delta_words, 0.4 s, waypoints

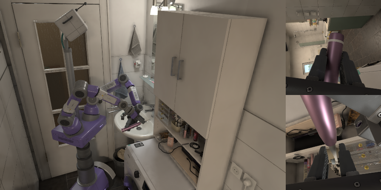R 21 839 1316, 69 71 15, -22 0 98, 24. L -94 892 1292, -33 26 -91, 30 94 17, 28. Camera 1163, 1 43 90, 100 -2 0

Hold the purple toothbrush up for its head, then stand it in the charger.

R left 15 up 15 near 3 tipaway 0 open 32 L up 1 away 4 tipaway 0 close 28
